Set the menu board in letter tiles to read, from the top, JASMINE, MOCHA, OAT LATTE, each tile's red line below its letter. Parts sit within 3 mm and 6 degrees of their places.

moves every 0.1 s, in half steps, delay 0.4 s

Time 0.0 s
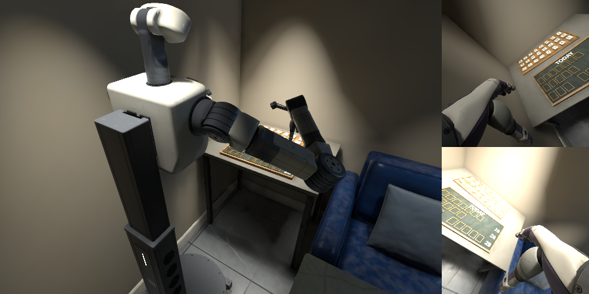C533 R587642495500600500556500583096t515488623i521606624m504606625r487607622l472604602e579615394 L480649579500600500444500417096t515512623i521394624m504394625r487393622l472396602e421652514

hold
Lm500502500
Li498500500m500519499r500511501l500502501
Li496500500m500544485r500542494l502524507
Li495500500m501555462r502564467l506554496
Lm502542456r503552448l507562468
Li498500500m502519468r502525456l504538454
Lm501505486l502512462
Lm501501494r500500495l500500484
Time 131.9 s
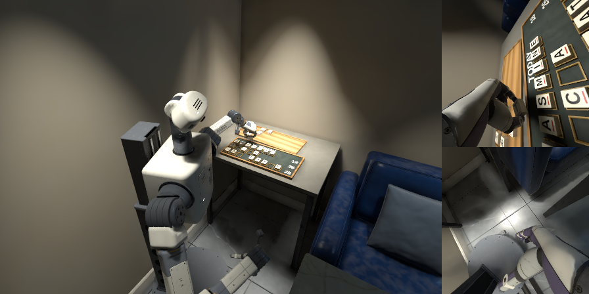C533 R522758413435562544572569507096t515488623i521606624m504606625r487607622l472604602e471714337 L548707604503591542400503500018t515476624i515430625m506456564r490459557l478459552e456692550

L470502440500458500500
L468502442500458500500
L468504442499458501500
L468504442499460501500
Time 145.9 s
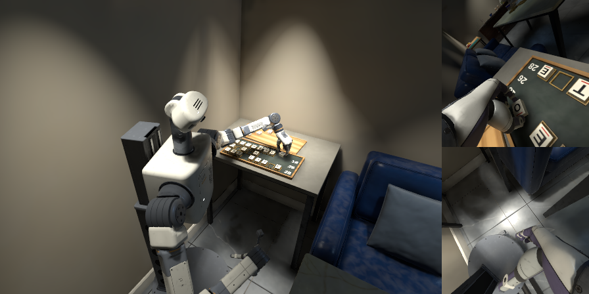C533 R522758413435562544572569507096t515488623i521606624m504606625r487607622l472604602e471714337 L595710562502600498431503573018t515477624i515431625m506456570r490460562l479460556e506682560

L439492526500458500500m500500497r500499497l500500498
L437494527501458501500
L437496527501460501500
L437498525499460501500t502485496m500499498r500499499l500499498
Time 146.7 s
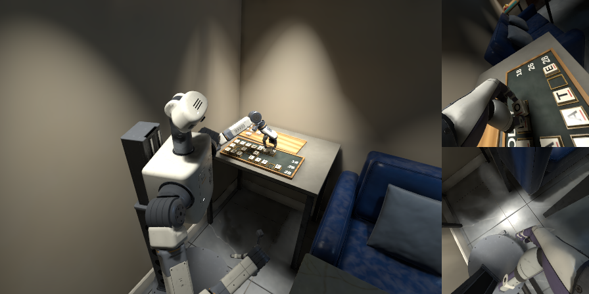C533 R522758413435562544572569507096t515488623i521606624m504606625r487607622l472604602e471714337 L575706570503600500404503526018t515477624i516431625m506456564r490459557l479459552e484693555

L439500526500460503500
L439502526501460501500
L437504527501460501500
L437506525500460500500
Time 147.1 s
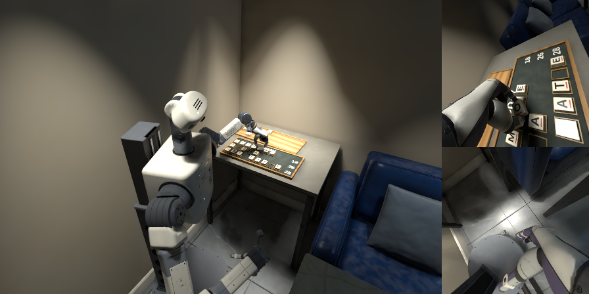C533 R522758413435562544572569507096t515488623i521606624m504606625r487607622l472604602e471714337 L561706576503600500400503494018t515477624i516431625m506455563r490458556l478458551e471700548

L437506525500458500500
L437506525500458500500
L437506527500458500500
L440508525500458503500
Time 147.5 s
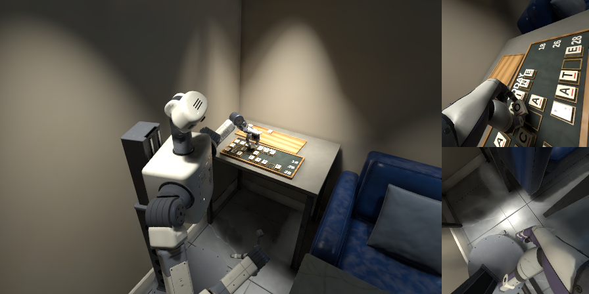C533 R522758413435562544572569507096t515488623i521606624m504606625r487607622l472604602e471714337 L548707581503600501406503466018t515477624i516431625m506455563r489458556l478458551e464703542

L446510522500458503500
L459512518500460500500
L469518514500460500500
L483522508500466500500
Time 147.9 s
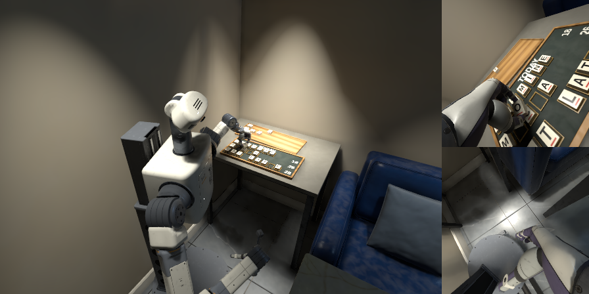C533 R522758413435562544572569507096t515488623i521606624m504606625r487607622l472604602e471714337 L535708586502600502420503440018t515477624i516431625m506455563r489458556l478458551e458706535

L494524503501474501500
L500516500501486501500
hold
L500500500
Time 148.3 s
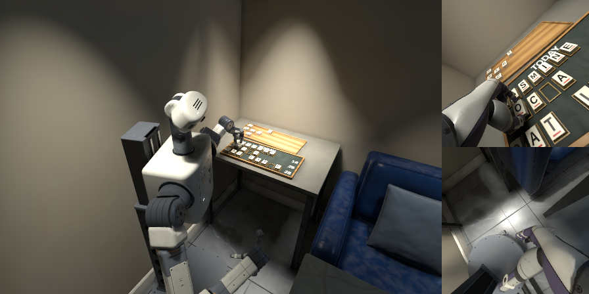C533 R522758413435562544572569507096t515488623i521606624m504606625r487607622l472604602e471714337 L528711589502600502439503421018t515477624i516431625m506455563r489458556l478458551e457709530

hold
hold
L499502504
L497504506497500500500
L497508506
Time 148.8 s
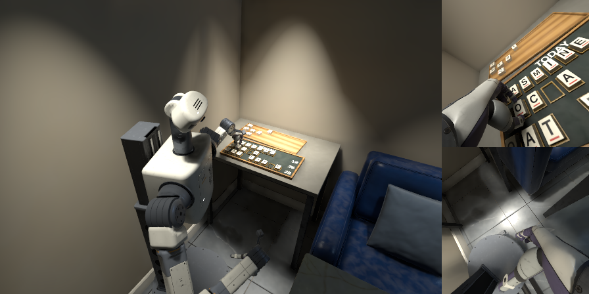C533 R522758413435562544572569507096t515488623i521606624m504606625r487607622l472604602e471714337 L528713589501600503444503417018t515477624i516431625m506455563r489458556l478458551e457711528

L500510503t501489498i501511498r500499500
L500512500t500496499i500504499r500499500
L500512500t499501500i500499500r500501500
Lt499503500i500496500r500501500
L500502500t499505500i500495500
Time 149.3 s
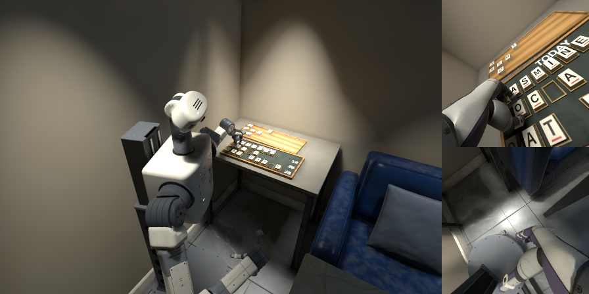C533 R522758413435562544572569507096t515488623i521606624m504606625r487607622l472604602e471714337 L528714590501600501444502417018t516477624i516431625m506455563r489458556l478458551e457710528

L500484500503500503500t500504500i500494500m500501505r500501504l500501504
L501464501507500504500t500498500i499500500m500501506l500501503
L508460517508502506500i500502500m500500506r500501507l501502506
L515470536507502507500m500500506l500500503
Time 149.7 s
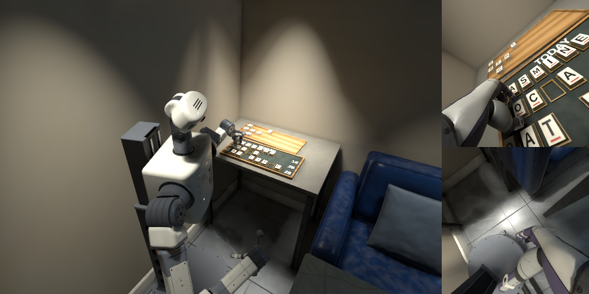C533 R522758413435562544572569507096t515488623i521606624m504606625r487607622l472604602e471714337 L528716590501600501444502417023t515480624i515429625m506455563r490458556l478458551e457711528

L525482560508502509500m500500505r500500504l500500503
L531488578508502509500m500501504l500500502
L537492592510502507500m500500502r500500502
L540494598510502507500
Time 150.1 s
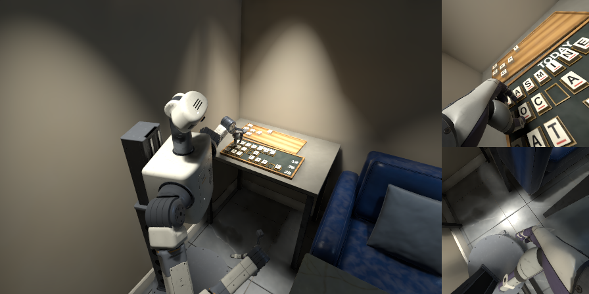C533 R522758413435562544572569508096t515488623i521606624m504606625r487607622l472604602e471714337 L529710592498600505444503417023t515479624i515427625m506456569r490460562l478460555e458709531

L542496601510502507500m500500501l501500501
L541496602510502507500r500500501e543454556
L540498601510502507500e543452550
L540502601510502507500l500501501e547450546
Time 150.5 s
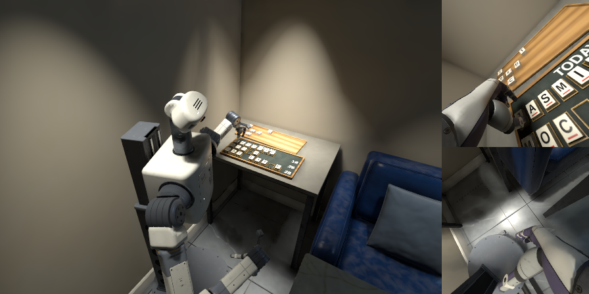C533 R522758413435562544572569507096t515488623i521606624m504606625r487607622l472604602e471714337 L536707611492599512442505419022t515479624i515428625m506457574r490460565l478460558e467701545

L541504602510502507500
L541506602511502509500
L541506602513504507500
L542508601511504506500
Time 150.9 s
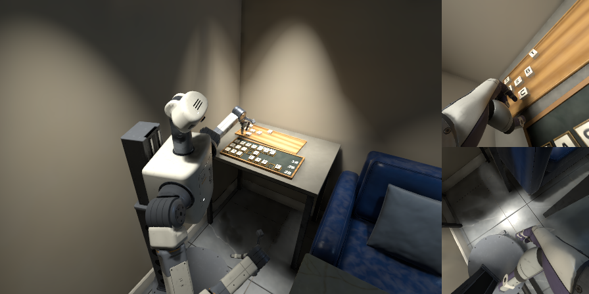C533 R522758413435562544572569507096t515488623i521606624m504606625r487607622l472604602e471713337 L543707632486598517441506420021t515479624i515428625m506457574r490460566l479461559e476691556

L540512595511502506500
L538514585510502507500
L530516568510502507500
L520518553510502507500
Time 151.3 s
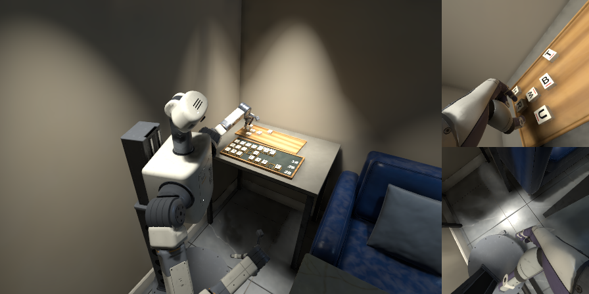C533 R522758413435562544572569507096t515488623i521606624m504606625r487607622l472604602e471713337 L551708653481595524439507421021t515479624i515428625m506457574r490460566l478461560e490679564

L509522530510502504500
L503524514508502503500
L501522501
L500512500501500501500
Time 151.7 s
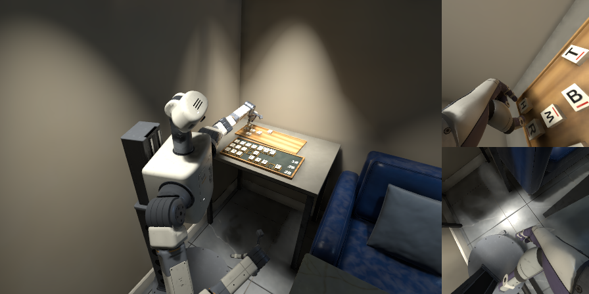C533 R522758413435562544572569507096t515488623i521606624m504606625r487607622l472604602e471713337 L557711667476593529437508423021t515479624i515428625m506457574r490460566l478461560e507665567

L503502500
hold
hold
hold
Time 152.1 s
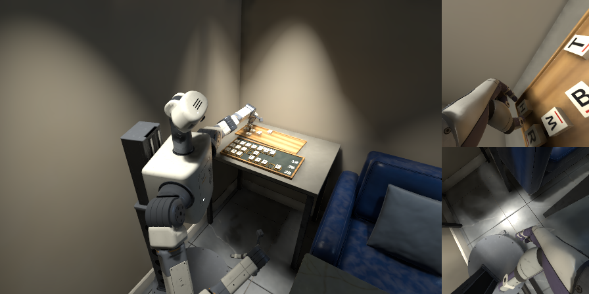C533 R522758413435562544572569507096t515488623i521606624m504606625r487607622l472604602e471713337 L557715669475591533437510423021t515479624i515428625m506457574r490460566l478461560e510664566

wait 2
L497512500
L496522501501500501500t500494500i500506500
L497522503t500498500i500502500
L501512501t500493499i500507499m500500499r500500499l501499499
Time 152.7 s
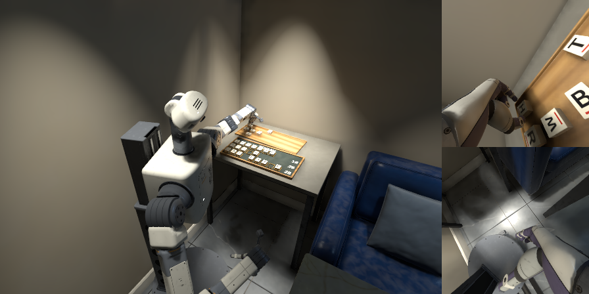C533 R522758413435562544572569507096t515488623i521606624m504606625r487607622l472604602e471713337 L557714669475591533437510423021t515479624i515428625m506457574r490460566l478461560e510664566

Lt500496500i500505500m500499500r500501500l501500500
Lr500501500
Lt501500500i500501500m500500501
L500498500t501494499i501507498m500500499r500499498l500500499
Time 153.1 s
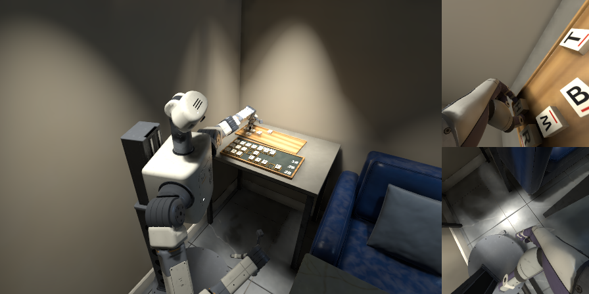C533 R522758413435562544572569507096t515488623i521606624m504606625r487607622l472604602e471713337 L557718669474591533437510423016t515475624i515431625m506457574r490460566l478461559e512664566

L500478500500502500500t501489497i502512496m500500497r500500497l500500497
L501458499t501487496i502513496m500500497r500500497l501500497
L507454482500504500500t501485496i502513496m500500497r500500497
L515470458499506499500m500500497r500500497l501499497
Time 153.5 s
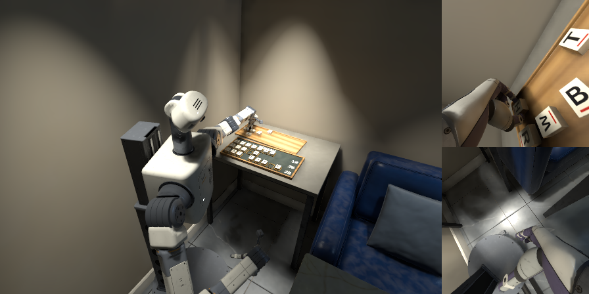C533 R522758413435562544572569507096t515488623i521606624m504606625r487607622l472604602e471713337 L557718669474591533437510423014t515474624i515433626m506456574r490460566l479461559e512664565

L522484431500508500500m500500497r500500497
L528488414500506500500m500500497r500500497l500500498e436548495
L533490399500506500500m500500497r500499497l500500498
L538492390500506500500
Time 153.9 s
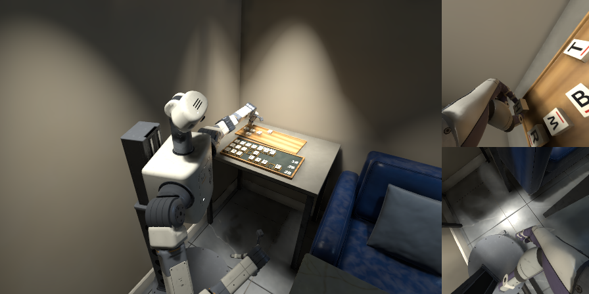C533 R522758413435562544572569508096t515488623i521606624m504606625r487607622l472604602e471713337 L558711667475591534435510425012t516472624i516435625m506456571r490460562l479461556e507665567

L541492387499506499500m500500497r500499498l500499498
L541496387497506500500
L541496385497506500500
L543498386499506501500m500499498r500499499l500499499e497516491
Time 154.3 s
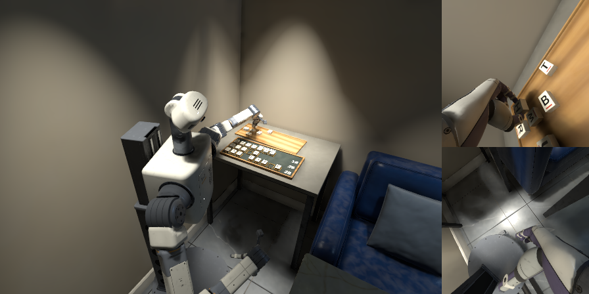C533 R522758413435562544572569507096t515488623i521606624m504606625r487607622l472604602e471714337 L564709649477591536431511428012t515472624i516435625m507456567r490460559l479460553e494674566

L543498386499506501500e502510493
L543500386499506501500e509508494
L543500386499506499500r499499499e514508495
L543502386499506499500
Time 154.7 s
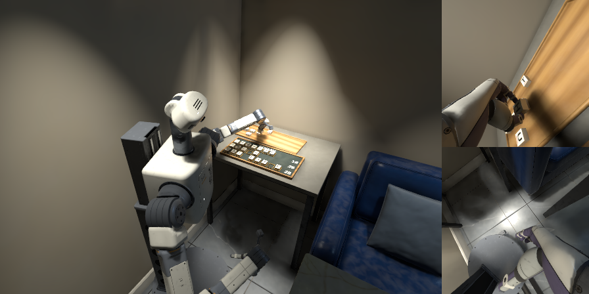C533 R522758413435562544572569507096t515488623i521606624m504606625r487607622l472604602e471714337 L573707624479591537428511431012t515472624i516435625m507456564r490459557l479459552e489682562

L541500387497506500500
L540502389499506501500
L540504389499506501500
L540506389500506500500
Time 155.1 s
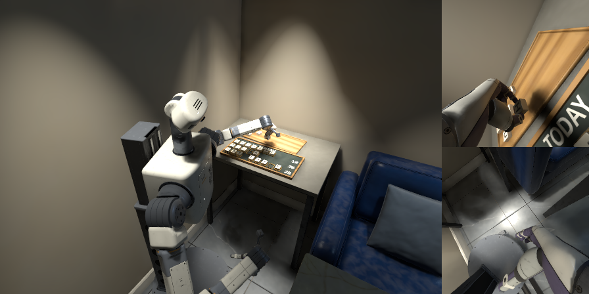C533 R522758413435562544572569507096t515488623i521606624m504606625r487607622l472604602e471714337 L581707602480591537426511434012t515472624i516435625m507455563r490458556l478459551e492684561

L537506394500506500500
L534508403499508501500e544502488
L528512423497508500500e536504488
L521516444
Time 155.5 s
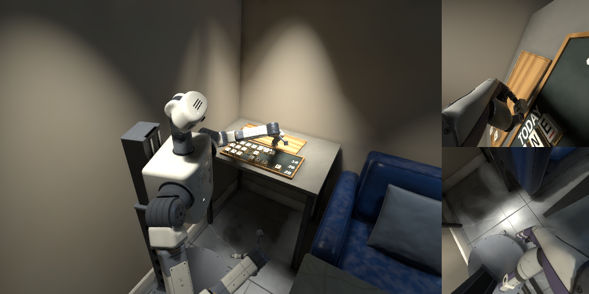C533 R522758413435562544572569507096t515488623i521606624m504606625r487607622l472604602e471714337 L589708579481591538423511437012t515472624i516435625m507455563r490458556l478459551e499684560

L510522468499504499500
L503524489500504500500
L499518499
hold
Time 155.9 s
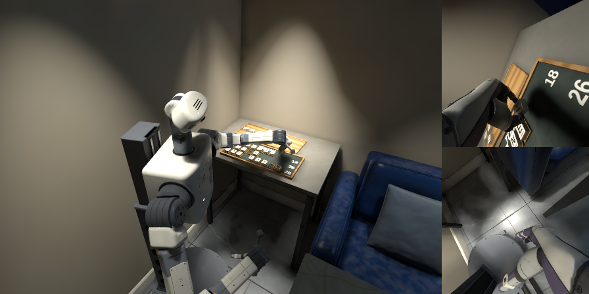C533 R522758413435562544572569507096t515488623i521606624m504606625r487607622l472604602e471714337 L595710563483591539420510441012t515472624i516435625m507455563r490458556l478459551e507686557

hold
hold
hold
L501508501497500503500
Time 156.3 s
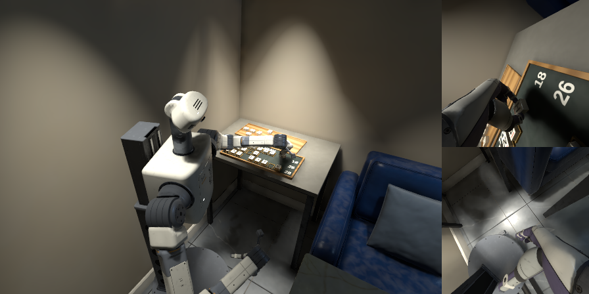C533 R522758413435562544572569507096t515488623i521606624m504606625r487607622l472604602e471714337 L596713561484591539419510442012t515472624i516435625m507455563r490458556l478459551e507687557

L500514503t501489498i500510498r500499500
L501514501497498503500t500496499i500503499
L500510500t500501500i500499500r500501500
Lt500503500i501497500r500501500
L500500500499502499500t500504500i501497500
L499482501497512500500
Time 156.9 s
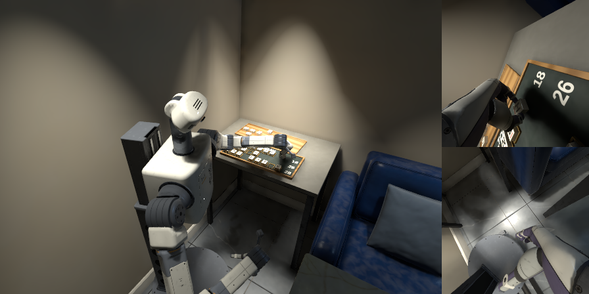C533 R522758413435562544572569507096t515488623i521606624m504606625r487607622l472604602e471714337 L596715562483591538419509442013t515472624i515434625m507455563r490458556l478459551e507687556

L499466501494522503500t500506500i500495500m500501503r500501502l500501501
L497468500491532503500t500506500i499494500m500501507l501503503
L497486500489536503500m500502507r500501506l501502505
L499498501487540504500m500501507
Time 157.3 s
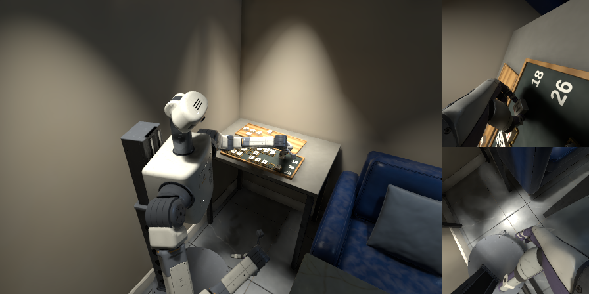C533 R522758413435562544572569507096t515488623i521606624m504606625r487607622l472604602e471714337 L596716561483591537419508442018t515476624i516431625m507455563r490458556l478459551e506687557

L500498503489540503500m500500505r500500503
L499498501489540503500r500500502l500500502
L499498501489540503500i500499500r500500502
L499498501487540504500r500500502l500500502
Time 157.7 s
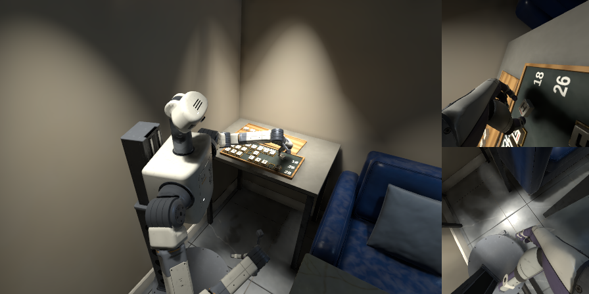C533 R522758413435562544572569507096t515488623i521606624m504606625r487607622l472604602e471714337 L596711561489593534408503461025t515482624i515425625m507457570r490460561l479461555e500684560

L499498501487540504500r500500502
L499500501490540504500r500500502l501500502
L500500503490540504500m500500501
L500498503489540503500
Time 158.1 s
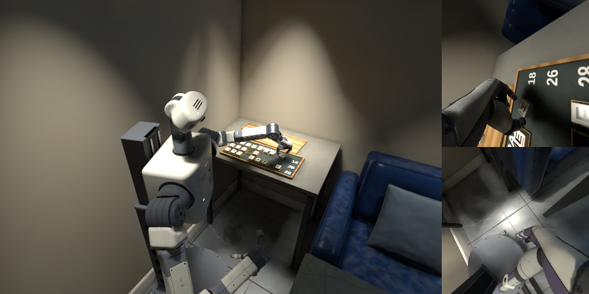C533 R522758413435562544572569507096t515488623i521606624m504606625r487607622l472604602e471714337 L596711562496596529401499489027t515482624i515424625m507457574r490460564l478461557e495683561

L500498503489540503500
L500498503489540503500
L500498503487540504500
L500498503489540505500
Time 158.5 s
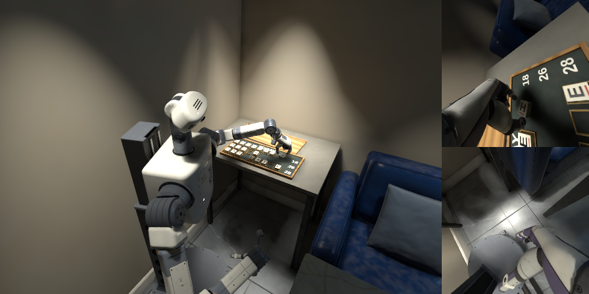C533 R522758413435562544572569507096t515488623i521606624m504606625r487607622l472604602e471714337 L596711562500598522401496517027t515482624i515424625m507457574r490460566l479461559e493682562

L500500500489540505500
L501498501489540503500
L500500503489540503500
L500498503489540503500
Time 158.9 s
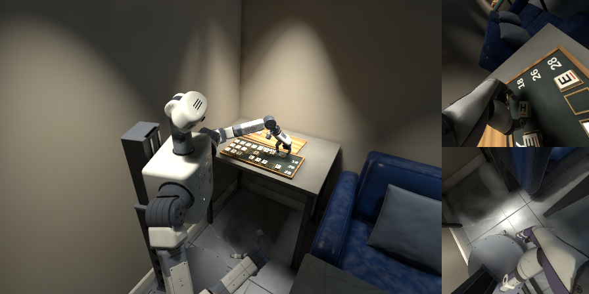C533 R522758413435562544572569507096t515488623i521606624m504606625r487607622l472604602e471714337 L596710562503599513410497544027t515482624i515424625m507457575r490460566l479461560e496679563

L500500503490538504500
L501510501490532504500
L501520501493524504500
L500516500496514501500
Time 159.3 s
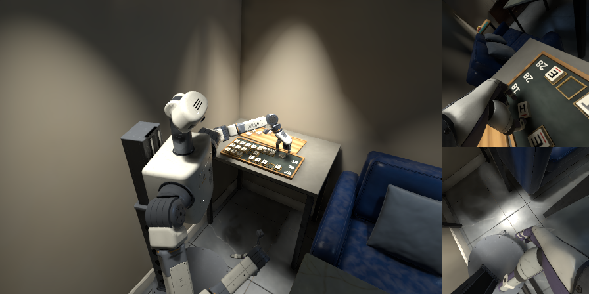C533 R522758413435562544572569507096t515488623i521606624m504606625r487607622l472604602e471714337 L596710562503600505426499567027t515482624i515424625m507457575r490460566l479461560e502676564

hold
hold
hold
hold
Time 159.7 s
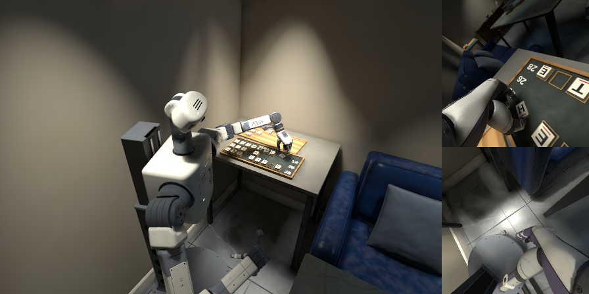C533 R522758413435562544572569507096t515488623i521606624m504606625r487607622l472604602e471714337 L596712562501600498441502581027t515482624i515424625m507457575r490460566l479461560e507674564

L500512500
L500522500t500495500i500505500
L500522500i500510500
L500512500i500504500
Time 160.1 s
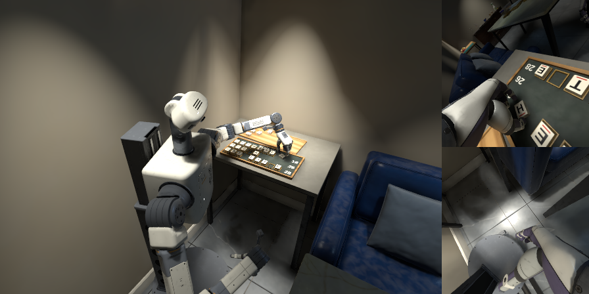C533 R522758413435562544572569507096t515488623i521606624m504606625r487607622l472604602e471714337 L596713562501600498442502581027t515482624i515424625m507457575r490460566l479461560e507674564

L500504500t500496500i500504500
Lt500498500
Lt501493498i501509498m500500497r500500498l500499498
L500498500500498500500t501487497i502514497r500500497l500500497
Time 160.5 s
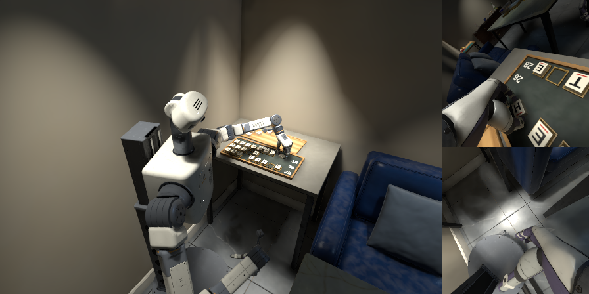C533 R522758413435562544572569507096t515488623i521606624m504606625r487607622l472604602e471714337 L596716562501600498442502581020t515479624i515430625m507457575r490460566l479461560e507675563

L500478500500490500500t501487497m500500497l501500497e489488508
L500458500500478500500t501486497i502514497m500500497r500500497l501500497
L493456501500468500500m500500497r500500497
L483470505500462500500m500500497l500500498
L472484508501458501500i501513496m500500497r500500497l500500498
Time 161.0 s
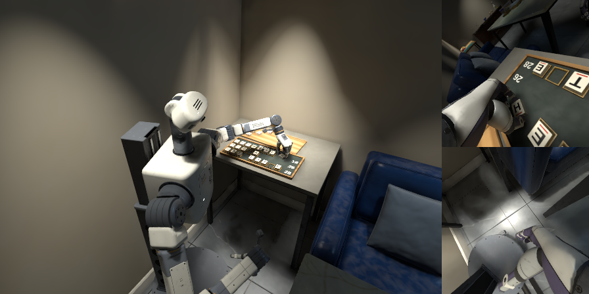C533 R522758413435562544572569507096t515488623i521606624m504606625r487607622l472604602e471714337 L596716562501600498441502581018t515477624i516431625m507457572r490460564l479461557e507675563

L464490512500458500500
L457492514500458500500m500500497r500499497l500499498
L456494515500458500500
L455496513500458500500i501513497m500500497r500499498l500499498
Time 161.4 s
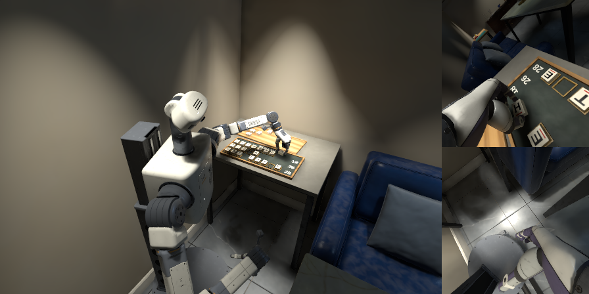C533 R522758413435562544572569507096t515488623i521606624m504606625r487607622l472604602e471714337 L593708563501600499422502563018t515477624i516431625m507456568r490460560l479461554e498676565

L453496515500458500500
L453496515501458501500
L455498513501460501500m500499499r499499499l500499499
L455500513500460500500
